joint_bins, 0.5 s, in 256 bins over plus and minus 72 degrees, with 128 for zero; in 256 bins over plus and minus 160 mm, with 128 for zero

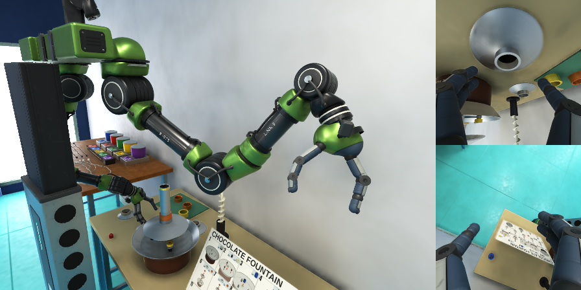R joints 75 52 92 -19 -107 147, 138 -827 593, -52 -4 -85, -38 91 19, 97, tips 0 -58 146, 12 56 147, -12 56 147. L joints -39 -35 107 -49 -35 -76, 302 69 89, 25 -43 -87, 92 37 9, 100, tips 0 59 146, 12 -58 147, -12 -58 147. Torso joints 725. Base. Camera -315 -952 810, 72 63 -28, 66 -75 2

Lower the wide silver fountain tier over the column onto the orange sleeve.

128 128 128 128 128 128 196 128 128 128 128 128 128 128 128 128 128 129 125 126 129 131 202 128 128 128 128 128 128 128 128 128 128 128 128 128
